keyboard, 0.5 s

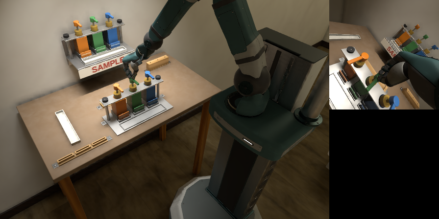R -139 674 962, -1 100 0, -82 -1 57, 3, tips 16 38 124, 21 55 125, 4 56 125. Base. Camera 1720, 1 67 74, 100 -2 0

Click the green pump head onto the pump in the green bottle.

> f4 x3 thumb 0 11 -4 index -1 -8 -4 middle 0 -4 -2
